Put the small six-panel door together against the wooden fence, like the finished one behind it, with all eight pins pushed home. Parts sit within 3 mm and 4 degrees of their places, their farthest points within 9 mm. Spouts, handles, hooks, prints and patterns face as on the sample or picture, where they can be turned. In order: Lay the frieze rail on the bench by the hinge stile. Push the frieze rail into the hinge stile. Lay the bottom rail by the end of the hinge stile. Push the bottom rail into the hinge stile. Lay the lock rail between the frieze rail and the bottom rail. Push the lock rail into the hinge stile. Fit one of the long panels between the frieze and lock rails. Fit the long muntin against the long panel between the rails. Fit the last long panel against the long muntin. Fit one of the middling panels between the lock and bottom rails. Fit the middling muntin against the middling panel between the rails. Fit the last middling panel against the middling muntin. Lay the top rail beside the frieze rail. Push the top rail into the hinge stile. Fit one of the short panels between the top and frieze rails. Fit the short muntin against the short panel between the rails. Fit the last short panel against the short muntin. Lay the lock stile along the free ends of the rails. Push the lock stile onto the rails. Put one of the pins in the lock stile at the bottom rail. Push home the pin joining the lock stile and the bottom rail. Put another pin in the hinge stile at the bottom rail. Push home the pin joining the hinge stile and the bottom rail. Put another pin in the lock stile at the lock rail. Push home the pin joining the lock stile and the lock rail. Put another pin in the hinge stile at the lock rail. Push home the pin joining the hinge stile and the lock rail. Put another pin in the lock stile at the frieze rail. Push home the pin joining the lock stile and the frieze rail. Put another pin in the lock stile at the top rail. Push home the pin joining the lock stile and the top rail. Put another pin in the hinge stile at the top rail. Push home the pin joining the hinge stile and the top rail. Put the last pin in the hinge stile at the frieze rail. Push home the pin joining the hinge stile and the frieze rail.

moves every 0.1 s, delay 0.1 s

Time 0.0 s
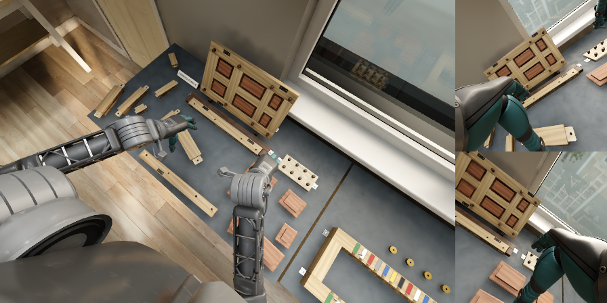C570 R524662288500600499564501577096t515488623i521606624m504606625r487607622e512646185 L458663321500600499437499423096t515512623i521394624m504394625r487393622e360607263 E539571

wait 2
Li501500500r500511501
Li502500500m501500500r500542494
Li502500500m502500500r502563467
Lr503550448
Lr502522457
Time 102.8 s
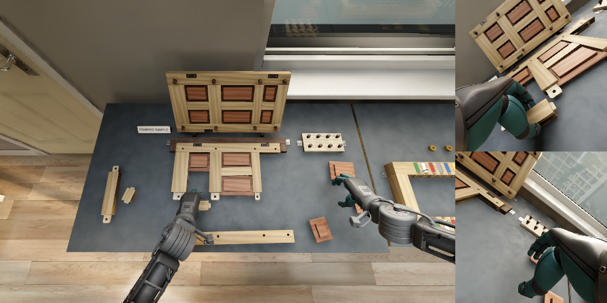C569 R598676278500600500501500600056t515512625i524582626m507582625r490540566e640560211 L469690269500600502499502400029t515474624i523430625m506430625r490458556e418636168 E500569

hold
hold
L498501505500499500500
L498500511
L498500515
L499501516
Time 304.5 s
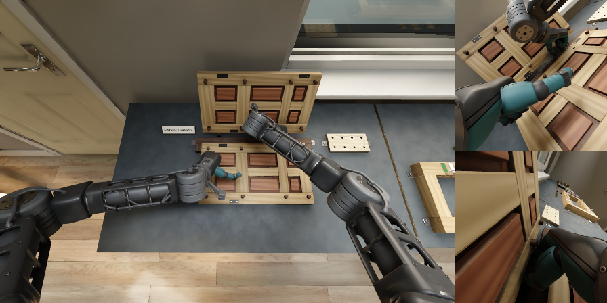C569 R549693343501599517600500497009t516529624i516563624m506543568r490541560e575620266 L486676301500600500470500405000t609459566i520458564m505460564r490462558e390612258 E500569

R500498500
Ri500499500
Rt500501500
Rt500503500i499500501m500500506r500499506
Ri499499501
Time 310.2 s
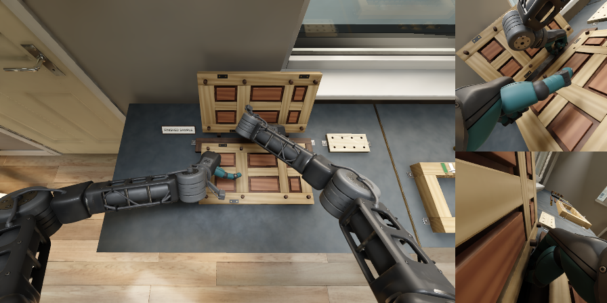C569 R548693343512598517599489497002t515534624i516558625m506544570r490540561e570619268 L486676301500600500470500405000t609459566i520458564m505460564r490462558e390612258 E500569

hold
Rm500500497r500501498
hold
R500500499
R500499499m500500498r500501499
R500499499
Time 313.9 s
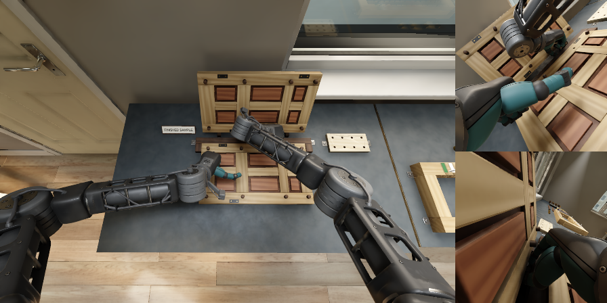C569 R548692343522596517597477500010t515529624i515565625m507544574r490540566e566619269 L486676301500600500470500405000t609459566i520458564m505460564r490462558e390612258 E500569

R499500500500499497500
R499501500500499496500
R499501500500499497500
R500501500500499498500
R500502500
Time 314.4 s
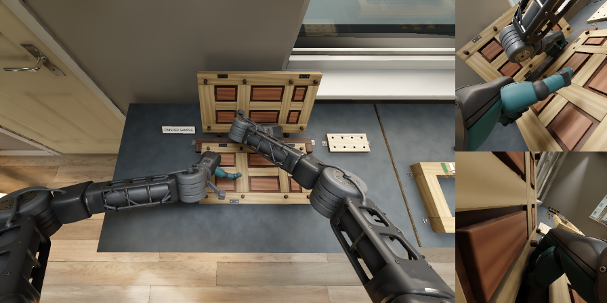C569 R548692343527595517596472503010t515529624i515565625m507544574r490540566e563619269 L486676301500600500470500405000t609459566i520458564m505460564r490462558e390612258 E500569

R500503499500500499500
Rt500499500
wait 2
R500502500
R500503500
R500503499
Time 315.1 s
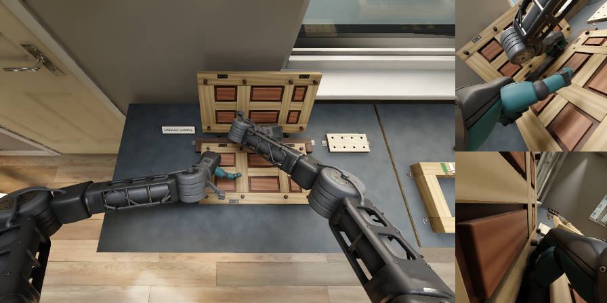C569 R548693343528594517596471503010t516529624i515565625m507544574r490540566e562619269 L486676301500600500470500405000t609459566i520458564m505460564r490462558e390612258 E500569

Rt498498500
Rt498498501
hold
Rt498497501
Rt497497500
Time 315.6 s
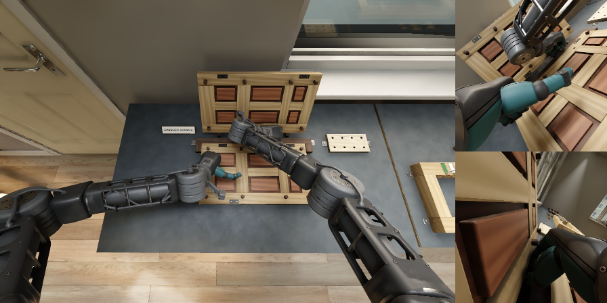C569 R548693343528594517596471503009t516530624i515565625m507544574r490540566e562619269 L486676301500600500470500405000t609459566i520458564m505460564r490462558e390612258 E500569

Rt498504500i500496500
R500502500t499504500
Rt499504500i500496500
Rt499504500i500495500
Rt499504500i500499500
Rt500503499i501496499
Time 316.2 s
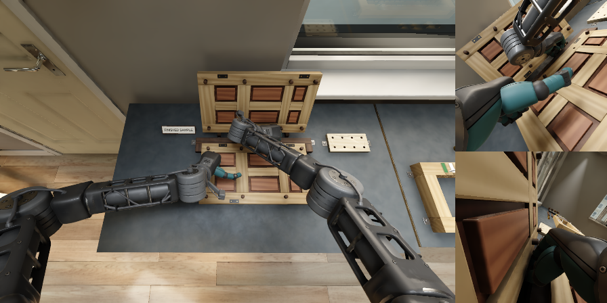C569 R547693343528594517596471503004t516534624i515562626m507544574r490540566e561619269 L486676301500600500470500405000t609459566i520458564m505460564r490462558e390612258 E500569

Rt500507497i501492497m500500497r500500498
Ri501490497r500500497
Rt500508498m500500497r500500497
Rm500500497r500500497
Rm500500497r500500497
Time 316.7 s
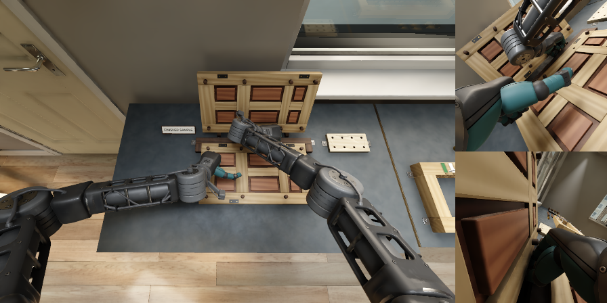C569 R548693343528594517596471503002t516535624i515561625m507544571r490540563e561619269 L486676301500600500470500405000t609459566i520458564m505460564r490462558e390612258 E500569

Rm500500497r500500497
hold
Rm500500497r500501497
hold
R501500500t501508497m500500497r500501498
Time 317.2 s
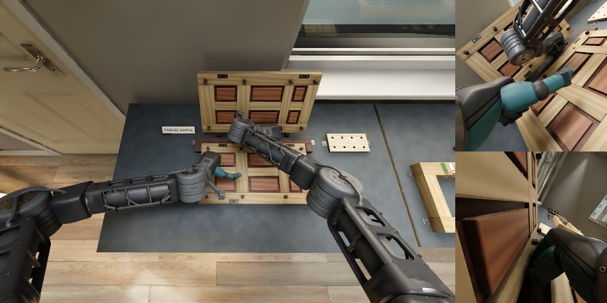C569 R548693343528594517596471503002t515536624i515561625m507544567r490541558e561619269 L486676301500600500470500405000t609459566i520458564m505460564r490462558e390612258 E500569

R501499500
R501497500t501507498m500501498r500501499
R500497500
R500498500t499502500r500501501
Rt500503499i501496499
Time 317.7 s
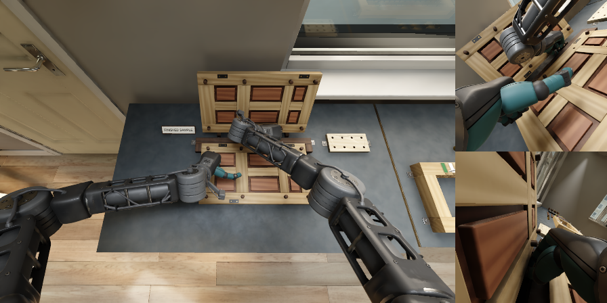C569 R548692343528594517596471503000t516541623i516556624m507545564r490542556e562619269 L486676301500600500470500405000t609459566i520458564m505460564r490462558e390612258 E500569

Rt499500500i500498500
Rt499498500i500501500m499499502r500499501
Rm499499503r500499502
R500499500t499497500i500502500m500500502
R501497500500500502500t499491501i499509501m500501503r500499503
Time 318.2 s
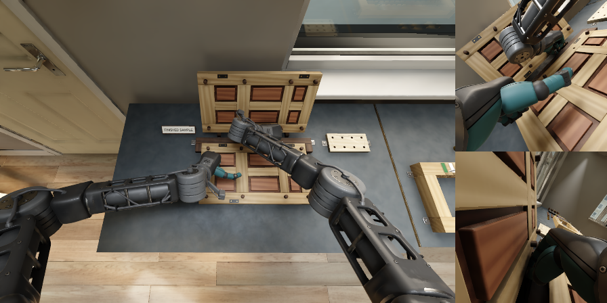C569 R548692343528594517596471503000t516539623i516555624m506544566r490542559e562618269 L486676301500600500470500405000t609459566i520458564m505460564r490462558e390612258 E500569

R501496500500500503500t500482502i499517502m500501504r500499505
R501498499500501503500t500481501i499518501m500499507r500499506
R501499499500501503500i499515500m500498505
R501499500500500504500i500510499m500499504
R501499500500500504500i500504500
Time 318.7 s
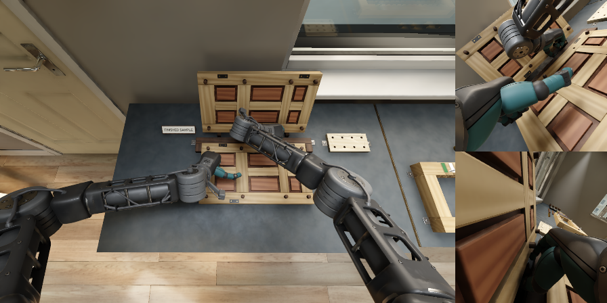C569 R548691343523596517597476502026t515519624i515577625m506543573r490541565e565618269 L486676301500600500470500405000t609459566i520458564m505460564r490462558e390612258 E500569

R501499499500501504500i500499500
R500500499500501504500
R501500500500501504500i500498500
R501499500500500504500i500499500
R501499500500500504500
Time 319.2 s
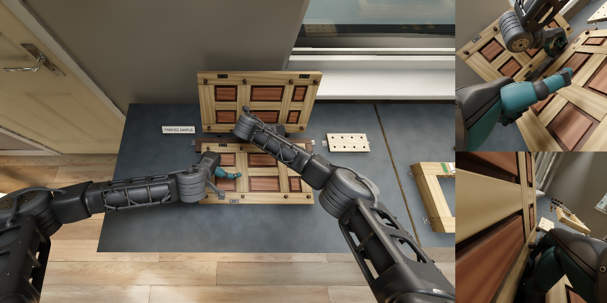C569 R548690342516597517599483501028t515518624i515577625m506544574r490541566e569619268 L486676301500600500470500405000t609459566i520458564m505460564r490462558e390612258 E500569

R501500499500501504500
R501499499500501504500
R501499500500501504500
R500499500500500504500
R500499499500500504500
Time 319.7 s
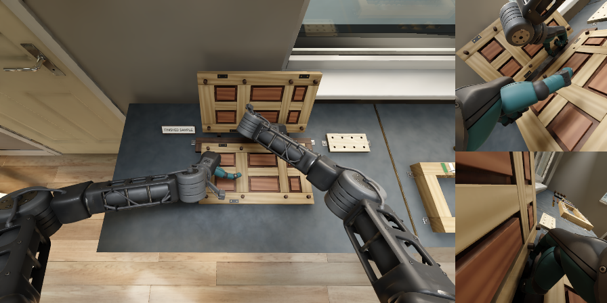C569 R548690342509598517600491499028t515518624i515577625m506544574r490541566e573619267 L486676301500600500470500405000t609459566i520458564m505460564r490462558e390612258 E500569

R501499499500501504500
R501500500500501504500
R501500500500501504500e506498501
hold
R501499500500500501500
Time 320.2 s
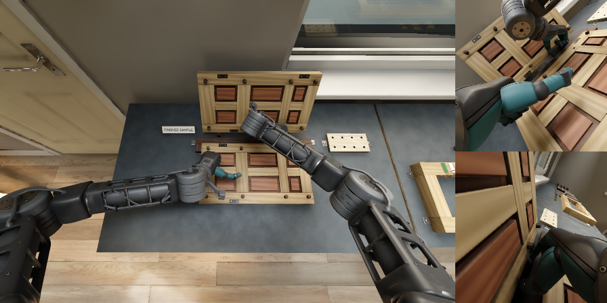C569 R548689342502598517600498498028t515518624i515577625m506544574r490541566e576619266 L486676301500600500470500405000t609459566i520458564m505460564r490462558e390612258 E500569

hold
hold
hold
R501501500499501500500t500502500i500498500
R502501500499501501500t501511499i501489499m500500498r500500499
R503500500499502501500t500504500i500496500m499500500r500499500
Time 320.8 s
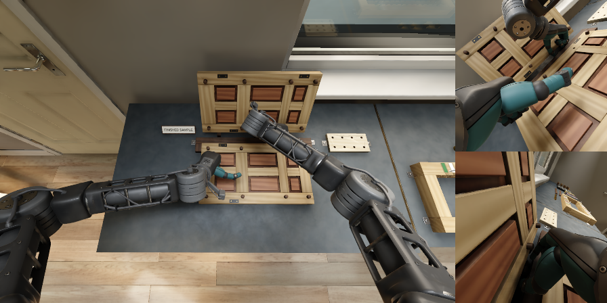C569 R549689342502599516600499498026t515519624i515575625m506544574r490541566e577619267 L486676301500600500470500405000t609459566i520458564m505460564r490462558e390612258 E500569

R504500500499502501500t500514498i501487498m500500498r500500498
R503501501499502501500t499496501i499503501m500500501r500500501
R503501501499502501500
R502501500i499507501
R503502500499501500500
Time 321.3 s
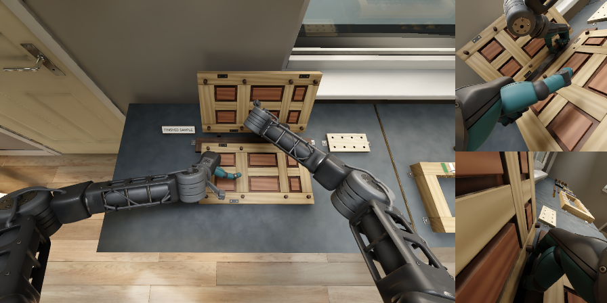C569 R550690342500599515600501494021t515522624i515572626m506544574r490540566e577619267 L486676301500600500470500405000t609459566i520458564m505460564r490462558e390612258 E500569

R502504500
R500505501
R500506500
R500506500
R500506500
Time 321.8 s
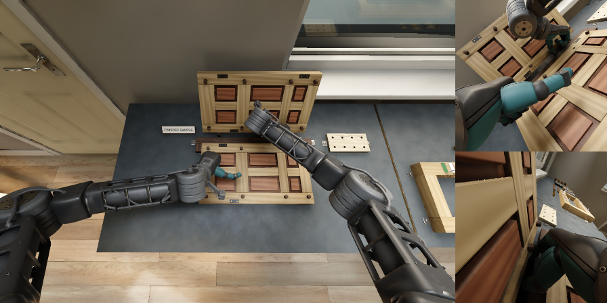C569 R551692342501599514600500493023t515520625i515573626m506544574r490540566e576619267 L486676301500600500470500405000t609459566i520458564m505460564r490462558e390612258 E500569

R500505500
R500503500
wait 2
R500501499
R500502499
R500502499
hold
